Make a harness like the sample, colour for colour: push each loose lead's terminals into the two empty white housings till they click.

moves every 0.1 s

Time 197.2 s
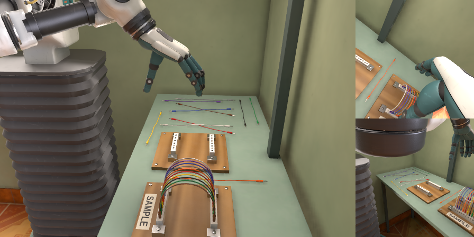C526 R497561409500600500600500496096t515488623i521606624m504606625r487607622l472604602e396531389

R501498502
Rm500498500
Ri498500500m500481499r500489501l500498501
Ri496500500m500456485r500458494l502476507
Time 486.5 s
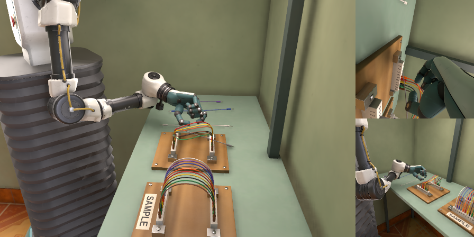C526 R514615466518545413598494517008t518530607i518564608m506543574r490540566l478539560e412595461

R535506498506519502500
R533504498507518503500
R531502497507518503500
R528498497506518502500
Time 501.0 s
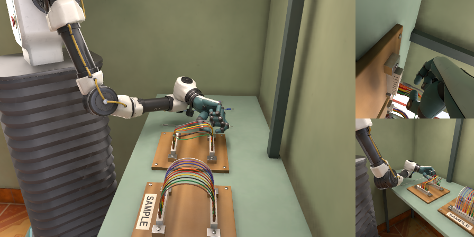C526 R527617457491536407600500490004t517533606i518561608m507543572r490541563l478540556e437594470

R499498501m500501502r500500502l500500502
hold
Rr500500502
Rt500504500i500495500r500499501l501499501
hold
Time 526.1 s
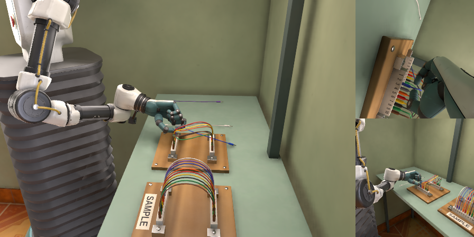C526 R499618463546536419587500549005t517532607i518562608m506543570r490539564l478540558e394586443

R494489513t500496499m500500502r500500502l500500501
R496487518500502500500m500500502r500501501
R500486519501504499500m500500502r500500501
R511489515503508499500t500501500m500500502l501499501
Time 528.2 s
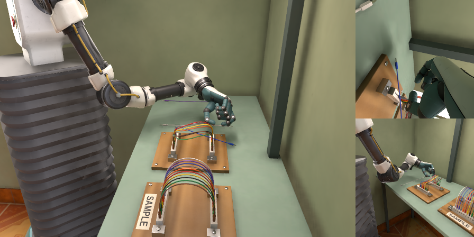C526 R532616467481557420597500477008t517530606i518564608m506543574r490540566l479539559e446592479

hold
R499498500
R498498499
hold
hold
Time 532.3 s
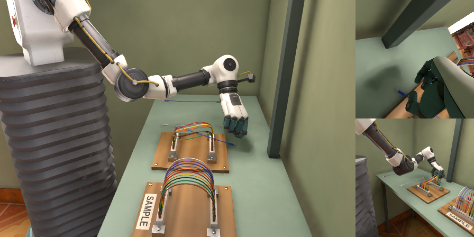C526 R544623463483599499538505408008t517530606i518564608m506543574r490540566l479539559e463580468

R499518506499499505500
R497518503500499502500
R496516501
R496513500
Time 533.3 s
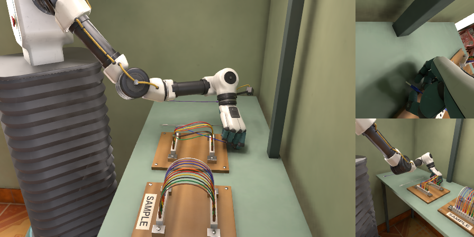C526 R543634464480598498539507408008t517531606i518564608m506543574r490540566l479539559e463581473

hold
Rt500504500i500495500
Ri500495500
Ri500495500
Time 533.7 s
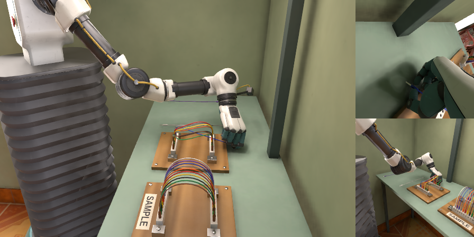C526 R543634464480598498539507408001t518535606i518558608m506543574r490540566l479539559e463581473

Rt500497500i501495500
Ri501495500
Rt501504498i501496497
Rt501515493i502488492m500500498r500501498l500500498
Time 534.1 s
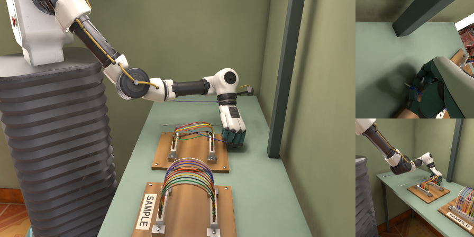C526 R543634464480598498539507408000t518534606i519552608m506543574r490540566l479539559e463581473

Rt500504500i500499500m500500501r500501500l500500501
Rt500504498i500495498m500501500l500501500
Rt502512493i503486491m500500498r500500498l500501498
Rt503520486i505480483m500500497
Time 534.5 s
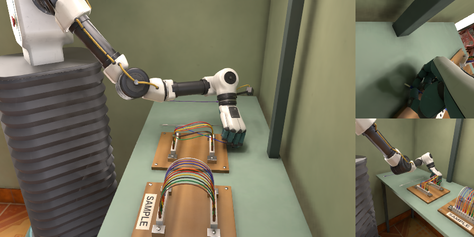C526 R543634464480598498539507408000t518537606i519552608m506544573r490541565l479540559e463581473

Rt503521485i505480482m500500497r500500497
R498496501t503523484i506478481m500500497r499500497l501500498
R498493501m500500497l501501498
R499489500m500500497r500500497l500501498
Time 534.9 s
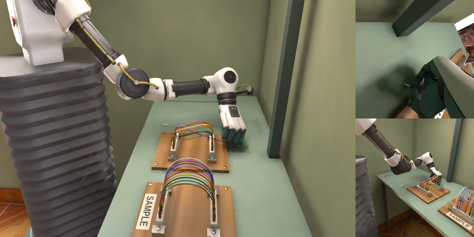C526 R543633464480598498539507408000t518537606i519551608m506544569r490540561l479540555e463581473

R499487499m500500497r500501497l500500498
R499488500
Rm500500497r500501497l500501498
hold
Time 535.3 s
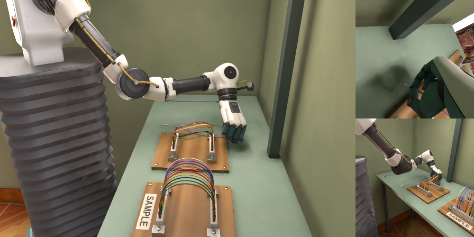C526 R543629464480598498539507408000t518537606i519551608m506544565r490541558l478541553e463581472

hold
Rm500501498r500501499l500500498
hold
R499494500499499500500
R498487500497497501500
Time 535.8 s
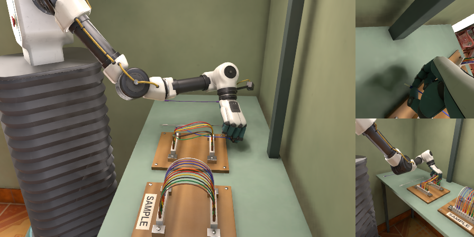C526 R543628464479598497540506409000t518537606i519551608m506545562r490542556l478541551e463581472

R497483501495493501500
R496483501493490502500
R495486501491488502500
R495488502489486502500
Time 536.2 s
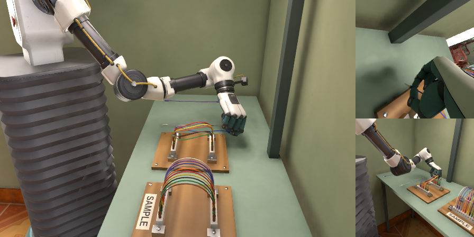C526 R542623464478596484553497415000t518537606i519551608m506545562r490542556l478541551e461582472

R494489502487485503500
R493489502487485504500
R493488503486485504500
R493488503486486504500
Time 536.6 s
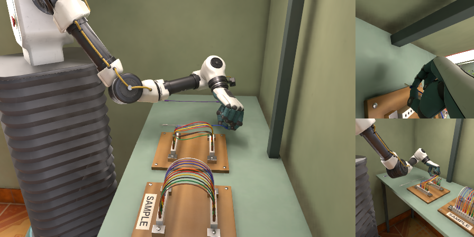C526 R540618464479590461570486430000t518537606i519551608m506545562r490542556l478541551e457585474

R492487503486487504500
R491487504486487505500
R491488503485488506500
R491490502485488506500
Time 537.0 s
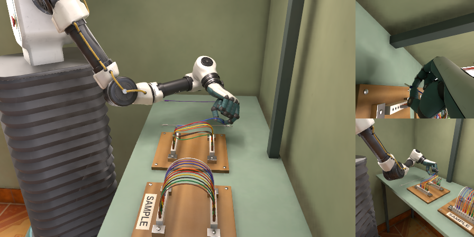C526 R537613464482578440582479447000t518537606i519551608m506545562r490542556l478541551e452588476

R491492501485488507500
R490496500486489509500
R490499499486490510500
R490502497486490510500t502522485i506478479r499501500
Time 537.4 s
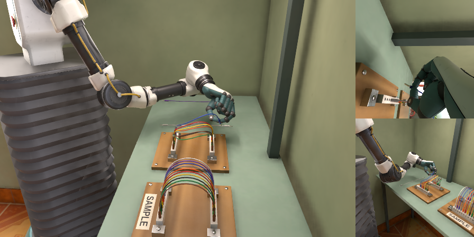C526 R533612463483562423592482465000t518537606i519551608m506545562r490542556l478541551e447591476

R491503497487490510500
R491502498487490511500
R491502499487491511500
R491502499486491511500
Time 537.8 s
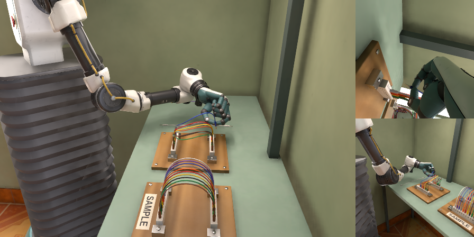C526 R530613462486544411598491481000t518537606i519551608m506545562r489543556l478541551e442593475

R492504498487492509500
R493505498490493508500
R495508497493495506500
R497510496496497503500
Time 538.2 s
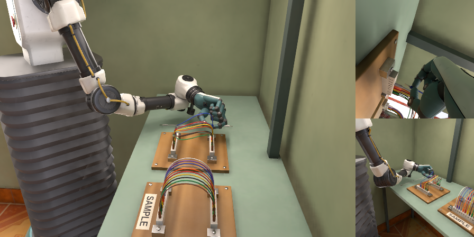C526 R528615460491530405600500490000t518537606i519551608m506545562r489543556l478541550e438594474

R497511496498499501500
R498508498
R499505500500500500500
hold
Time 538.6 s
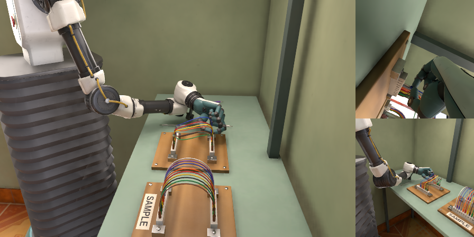C526 R528619459491529405600500491000t518537606i519551608m506545562r489543556l478541550e437594474

hold
R499498500
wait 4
R500500501
R500502501
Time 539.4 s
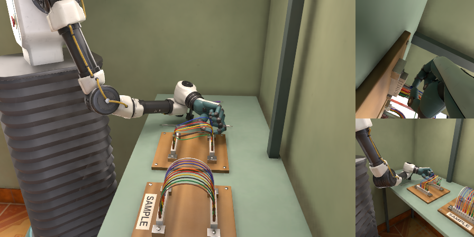C526 R528619459491529405600500491000t518537606i519551608m506545562r489543556l478541551e437594474

R500502501
R499502501
hold
Rt503521486i506477477
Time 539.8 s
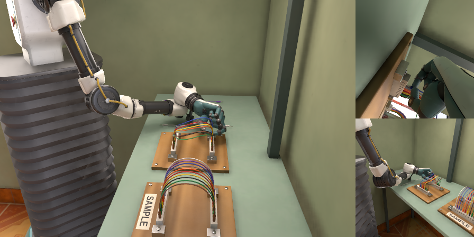C526 R528620459491529405600500491000t517537606i519552609m506545562r489543556l478541550e437594474

hold
hold
hold
R500502501501500500500
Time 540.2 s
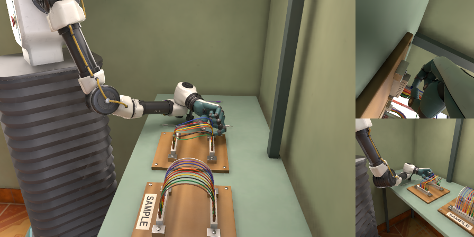C526 R528620459491529405600500491000t517537605i519552609m506545562r489543556l478541551e437594474

R500504502503500500500
R500505502504500500500
R500506502504500500500
hold
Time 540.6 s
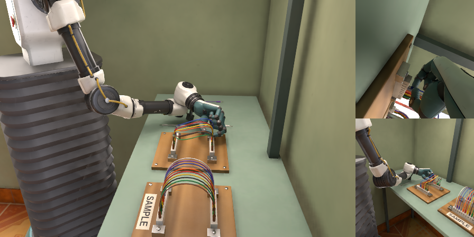C526 R528622459491534406600500491000t515538605i519552609m506545562r489543556l478541551e437594474

Rt505521488i506477476
hold
hold
hold
Rt505520489i506477479
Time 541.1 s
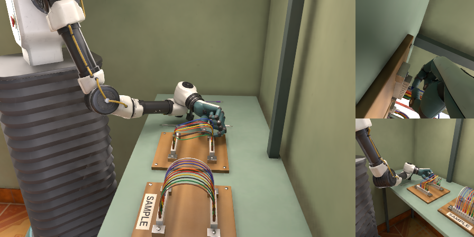C526 R528622459492534406600500491000t515537605i519552609m506545562r489543556l478541551e437594474

R500501501t503510495i503487490
R500500501t500499500i500501500
R500499501t500498500i500503500
R499498501t500496500i500505500
R499492500501500500500t501494500i499509500m500499503r500499502l500499502
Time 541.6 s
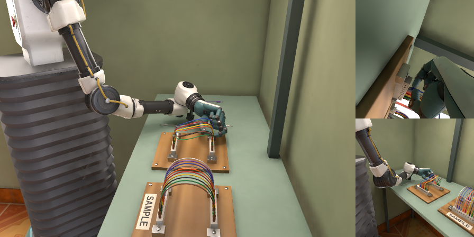C526 R528622460491534406600500491000t515535605i519554609m506545562r489543556l478541551e437594474

R498486500t502495501i499507499m500499506r500499503l500499503
R498485500t502501501i499504499r500498506l501498506
R497488500m500500506r500500504l501500504
Rm500500506r500501504l501500502
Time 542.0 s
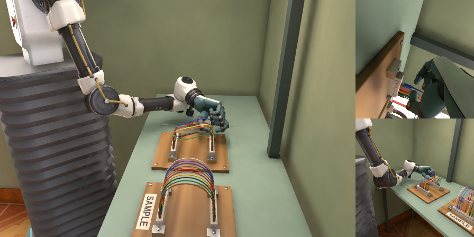C526 R528617459492535407600500491004t517533606i518561608m506543569r490541562l478540556e437594472

Rr500500502l500500502
Ri500499500r500500502
Rm500500501
Rm500500501r500499501l501500502
Rt500504500i501495500r500498502
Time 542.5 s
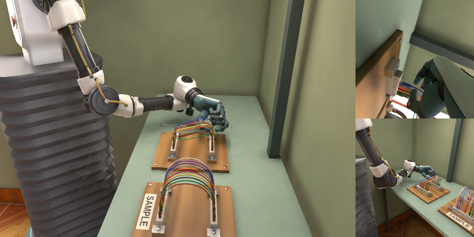C526 R528617459491535407600500491003t517534606i518560608m507543574r490542564l478540558e437594472

Ri501495500
Ri500495500
Rt500502500i500495500
Ri500495500
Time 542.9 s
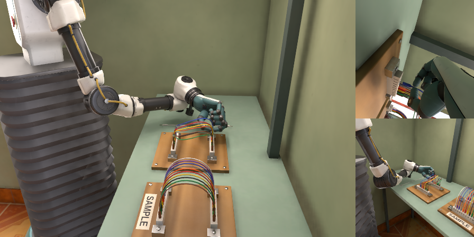C526 R528617459491535407600500491000t517538606i519555608m507543574r490540566l479540559e437594472

Rt500502500i501495499
R499498501501501499500t500504500i501495498
Ri501495498
Rt500505499
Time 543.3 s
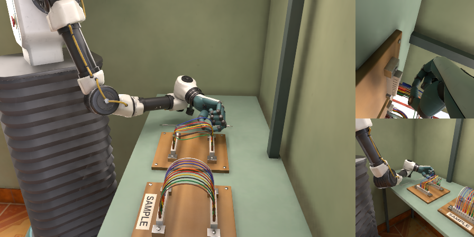C526 R527617459491536407600500490000t518539607i519552609m507543574r490540566l479540559e437594472

R500500501t501509494i502491493m500500499r500500499l500500499
R500502501t503518487i504483486m500500497r500500497l500500497
R499504500t504525480i506477479
R498506499t504524481m500500497r500500497
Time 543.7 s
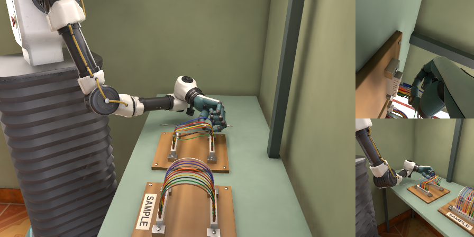C526 R528617460491536407600499490000t518541606i519551608m507543572r490540564l478540557e437594472

R498509499m500500497r500500497l501501498
R498511499t504522483m500500497l501501498
R498511500m500500497r500500497l501501498
R497512500m500500497r500501497l500500498
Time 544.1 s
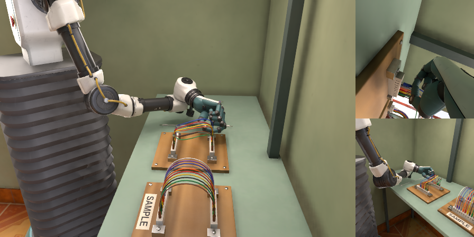C526 R528618459492536407600498490000t517542605i519551608m507543568r490540560l479541555e437594472

R497513500i505478481m500500497l500500498
Rt504521485i505479483m500500497r500501498l500500498
R498510500t504518487i505481485m500501498r500501498l500501498
Rt503516490i504483488r500501499l500501499
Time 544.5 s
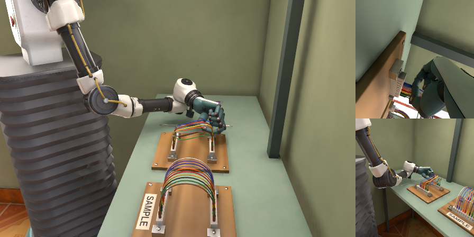C526 R527619459492536407600498490000t517542605i519551608m507544564r490541557l478541552e437594472

Rt502513492i503486490m500501500r500501500
Rt502510494i503488492m500500502r500501501l501499501
R498509500t502508495i502490493r500500501l501500501
R498504501t501504497i501495495r500500502l501499502
R499499501t501495501i500505499m499501504r500497504l500499504
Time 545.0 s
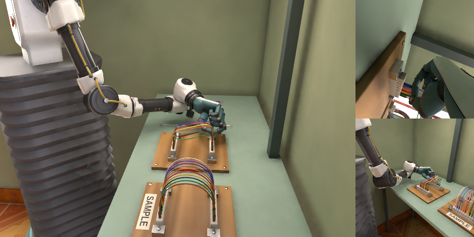C526 R527619459491536407600499490000t517541606i519552608m507544566r490542558l479541553e437594472

R499496502t501490502i499511500m499500505r500499506l501497504
R500492503t501489502i499512500r500499505l500499505
R500489509i499508501m500500502r500501503
R500487516500500500500t499497499m500500502r500500502l500500502
